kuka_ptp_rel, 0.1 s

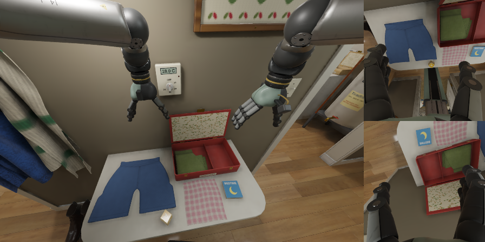R joints -29 146 44 105 -73 44 57, 499 -266 416, 0 1 -100, 0 100 1, 126, tips 0 -75 145, 23 74 147, 0 74 147, -23 74 147. L joints 141 22 -128 95 -71 45 -115, 538 150 408, 0 1 -100, 0 -100 -1, 126, tips 0 76 145, 23 -74 147, 0 -74 147, -23 -74 147. Torso joints 775. Base. Camera 141 -8 712, 77 4 -64, 5 -100 -1

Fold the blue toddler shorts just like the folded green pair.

R: PTP_REL {A1 0.11, A2 -0.33, A3 -0.21, A4 0.07, A5 -0.02, A6 -0.08, A7 -0.28}
L: PTP_REL {A1 -0.02, A2 -0.32, A3 0.16, A4 -0.08, A5 -0.05, A6 0.07, A7 0.22}
SET_base({forward -4.1, left 22.5, turn_left 1.23})
